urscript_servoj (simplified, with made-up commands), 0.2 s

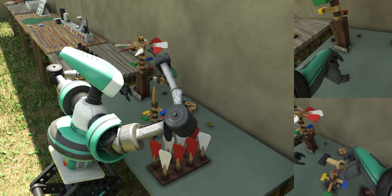R joints 143 45 -85 111 -79 68 -107, 496 -1 1076, -8 47 -88, 99 16 0, 20, tips 16 22 124, 14 69 125, 7 45 63, -10 43 56, -22 42 51. L joints 71 104 -52 144 55 -68 111, 473 327 836, 30 -27 -91, -65 -76 1, 33, tips 15 -14 124, 15 -80 125, 6 -43 74, -10 -40 66, -22 -39 59. Torso joints 102. Base. Camera -198 -976 1629, 46 75 -48, 84 -54 -3
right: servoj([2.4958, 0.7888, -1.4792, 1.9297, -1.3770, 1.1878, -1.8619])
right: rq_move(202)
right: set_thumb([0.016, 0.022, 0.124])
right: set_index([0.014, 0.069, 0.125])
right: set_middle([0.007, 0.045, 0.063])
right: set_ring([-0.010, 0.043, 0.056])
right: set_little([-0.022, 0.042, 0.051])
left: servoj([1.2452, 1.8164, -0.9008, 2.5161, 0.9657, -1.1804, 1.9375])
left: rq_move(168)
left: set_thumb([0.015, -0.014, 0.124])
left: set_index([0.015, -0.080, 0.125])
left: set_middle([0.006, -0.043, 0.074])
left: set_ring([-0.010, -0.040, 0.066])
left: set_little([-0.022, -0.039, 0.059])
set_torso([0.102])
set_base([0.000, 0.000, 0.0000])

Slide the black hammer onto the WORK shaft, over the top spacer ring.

right: servoj([2.4984, 0.7731, -1.4742, 1.9596, -1.3843, 1.1809, -1.8248])
right: rq_move(242)
right: set_thumb([0.018, 0.044, 0.119])
right: set_index([0.018, 0.048, 0.119])
right: set_middle([0.007, 0.044, 0.063])
right: set_ring([-0.011, 0.043, 0.056])
right: set_little([-0.021, 0.041, 0.052])
left: servoj([1.2453, 1.8185, -0.9017, 2.5162, 0.9659, -1.1781, 1.9373])
left: rq_move(167)
left: set_middle([0.006, -0.044, 0.074])
left: set_little([-0.021, -0.039, 0.059])
